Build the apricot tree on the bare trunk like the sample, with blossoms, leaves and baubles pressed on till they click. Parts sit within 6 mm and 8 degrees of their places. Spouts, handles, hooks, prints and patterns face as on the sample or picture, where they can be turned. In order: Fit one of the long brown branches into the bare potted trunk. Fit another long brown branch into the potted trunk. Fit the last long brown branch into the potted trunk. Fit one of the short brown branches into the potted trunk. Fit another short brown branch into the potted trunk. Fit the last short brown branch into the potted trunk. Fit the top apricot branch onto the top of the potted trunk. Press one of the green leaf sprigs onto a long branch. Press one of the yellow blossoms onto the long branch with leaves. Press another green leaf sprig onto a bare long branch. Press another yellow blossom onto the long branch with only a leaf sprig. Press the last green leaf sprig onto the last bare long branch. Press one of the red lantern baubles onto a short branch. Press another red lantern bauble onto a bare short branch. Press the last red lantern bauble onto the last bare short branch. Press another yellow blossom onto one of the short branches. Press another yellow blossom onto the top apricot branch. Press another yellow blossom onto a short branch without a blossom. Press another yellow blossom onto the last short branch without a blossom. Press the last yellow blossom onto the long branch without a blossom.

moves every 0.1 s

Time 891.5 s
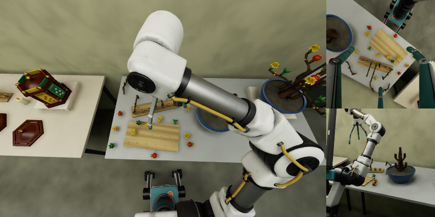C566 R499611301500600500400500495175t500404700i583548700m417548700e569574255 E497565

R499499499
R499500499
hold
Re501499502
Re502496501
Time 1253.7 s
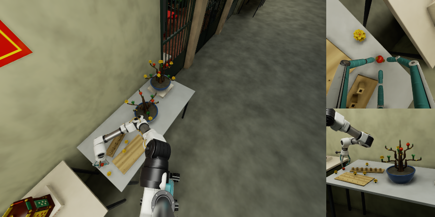C558 R359798287468593482410476537044t500472700i525514700m476514699e456714348 E417558

R500505499500497500500
R499512498499495501500
R497519496499494501500
R496521496
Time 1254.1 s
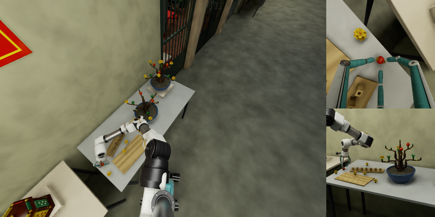C558 R359801286469593480409476533044t500472700i525514700m476514699e456715347 E417558

R495519495
R496516496500499500500t500502500i498499500m501499500
R497512496t500505499i494496498m505497499
R498508497t500502500i498499500m501499500
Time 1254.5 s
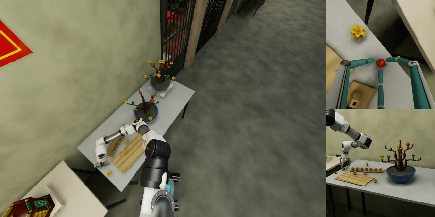C558 R357807285469593479408476532042t500473700i524514700m476514699e454717344 E417558

hold
hold
Rt500499500
Rt500503500i497498500m502499500
Rt500505500i495497500m504498500
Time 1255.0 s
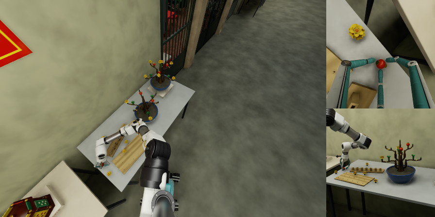C558 R357809285469593479408476531038t500474699i522513700m478513699e454717343 E417558

hold
Rt500504500m504498500
Rt500504499i495497498m504498499
Rt500509497i488493496m511494497
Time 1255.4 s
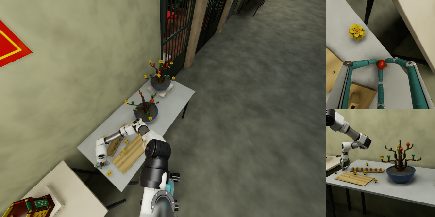C558 R357809285469593479408476531028t500480699i517510699m481511699e454717343 E417558

Rt500513495i482490493m516490494
Ri484491494m516490494
Rt500506498i489494496m511494496
Rt500505499m512494496
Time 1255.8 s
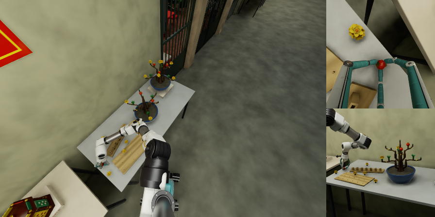C558 R357809285469593479408476531025t500483698i516509699m482510699e454717343 E417558

hold
Ri488495496
hold
R501495499
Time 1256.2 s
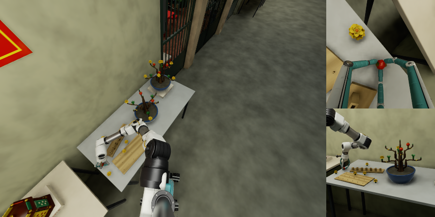C558 R357809285469593479408476531025t500482698i516509699m482510699e454717343 E417558

R501488499
R504478504499501500500
R510471514498503500500
R519465526495507499500
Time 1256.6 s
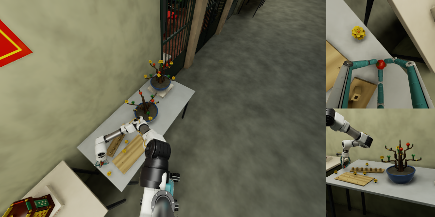C558 R359802288469592478409477534025t500482698i516509699m482510699e456715346 E417558

R527460537493510498500
R532456544490513497500i488496497e544472540
R535454548488516497500
R536454549487517496500t500507498i486495496m514493495
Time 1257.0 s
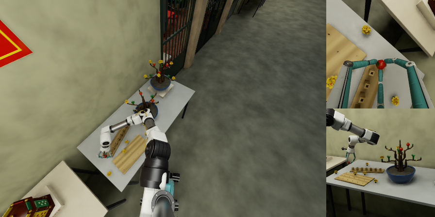C558 R369788302467591473415484550025t500482698i516509699m482510699e469706359 E417558

R535454549487518496500t500509498i484494495m516492495
R535454548486519495500t500510498i483493494m518491494
R535455549485520494500
R536455549484520493500t500508497i484493494m516493494
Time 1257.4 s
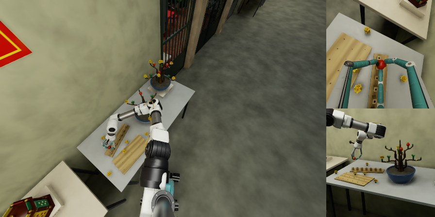C558 R379775316466588467426497567025t500483699i516510699m482510699e485690370 E417558

R536456549483520493500t500506498i487495495m514494495
R535456548483520492500t500504499i489496497m512495497
R534457548482520492500i488496496m512495496
R533457548482520491500t500507498i485494495m516493494
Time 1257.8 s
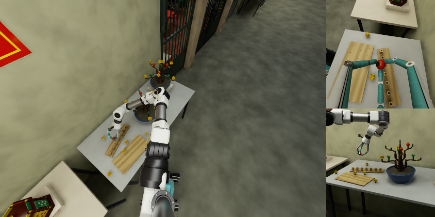C559 R392758334465583457446520582025t500482699i516510699m482510699e497664376 E417558

R533458549483521491500t500507498i486495496m515493495
R533458551483521490500m514494495
R534457552482521490500
R536457553481521489500t500506499
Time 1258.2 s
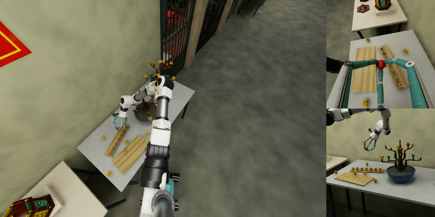C558 R403744351463578449470542586025t500483698i516510699m482510699e502636374 E417558

R537458552482520489500
R537460552482519489500m514495496
R537462553483517488500t500504498i488496496m512495496
R538464554483516488500t500503499i490497497m511496497
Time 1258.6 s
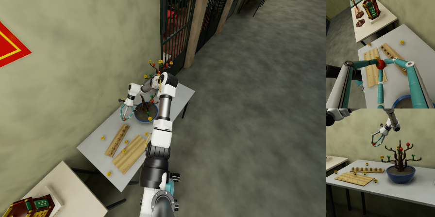C558 R415731369461572442496562579025t500482698i516510699m482511699e507626371 E417558

R539467554484515488500t500501499i491498497m509497497
R541472555485514489500t500504499i489496496m513495496
R542477556486513489500t500507498i486495495m515494494
R540486555487511490500t500509498i483494495m518492494
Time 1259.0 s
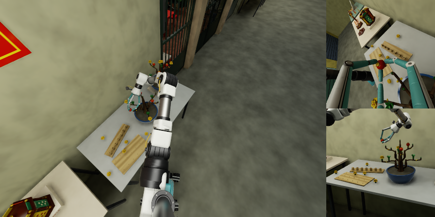C558 R427722385460566437515573567025t500482698i516510699m482510699e507626371 E417558

R536498549489509491500t500509497i482494494m519492493
R530508539491507493500
R522513527494505495500i483494494m517493494
R514512516497503496500t500507498i482493494
